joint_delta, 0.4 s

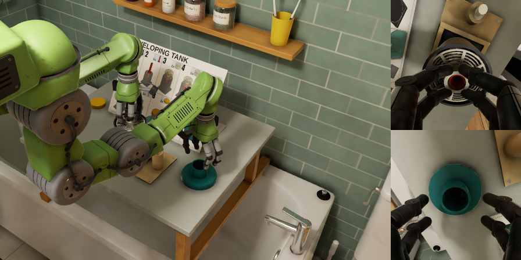R joints 9 -2 64 42 48 -131 -31, 542 -270 92, 0 0 -100, 34 94 1, 74, tips 18 -45 147, 18 45 147, -18 45 147, -18 -45 147. L joints -28 0 76 32 53 -139 101, 499 -27 157, 0 0 -100, -94 -34 0, 5, tips 20 10 143, 18 -11 144, -18 -13 144, -18 15 144. Torso joints 784. Base. Camera -314 -737 973, 68 39 -62, 53 -85 5

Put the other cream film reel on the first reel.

R500500500500500500500501i500500500m500500500r500500500 L500492473518476534476495t498485492i500526485m500527485r500472485 B500500500
